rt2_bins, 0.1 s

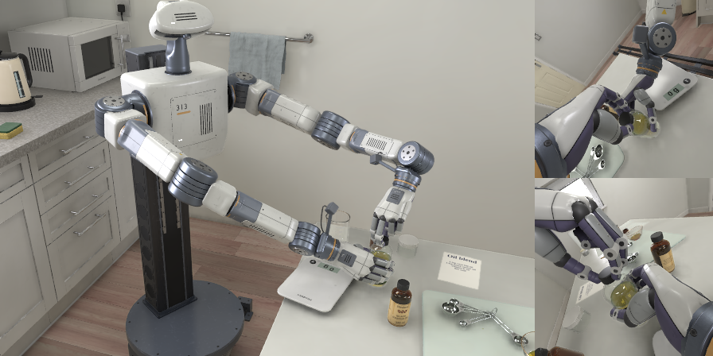R 717 185 69, 13 89 -43, 99 -15 0, 47, tips 17 15 124, 21 75 125, 4 78 125, -12 79 121, -27 73 109. L 714 176 142, 0 0 -100, -18 98 0, 21, tips 15 -28 124, 23 -64 125, 5 -66 125, -10 -43 56, -22 -42 51. Base. Camera 1339 -783 844, -67 60 -44, 66 75 2

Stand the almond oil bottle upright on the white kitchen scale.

0 128 128 128 128 128 128 170 128 128 128 128 128 128 128 128 128 128 128 128 128 128 128 128 128 128 128 128 128 238 128 128 128 128 128 128 128 128 128 128 128 128 128 128 128 128 128 128
